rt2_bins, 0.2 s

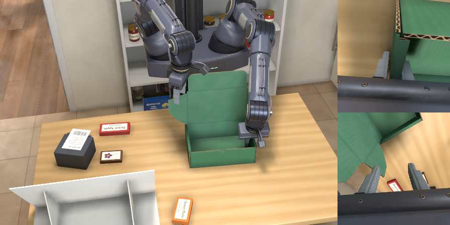R 552 -145 267, -9 -6 -99, 88 -47 -5, 52. L 583 117 22, -31 2 -95, -7 -100 0, 16. Base. Camera 1828 -299 1218, -78 7 -62, 13 99 -5

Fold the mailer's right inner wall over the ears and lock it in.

0 104 129 135 136 117 176 133 128 128 128 128 128 128 217 128 128 128
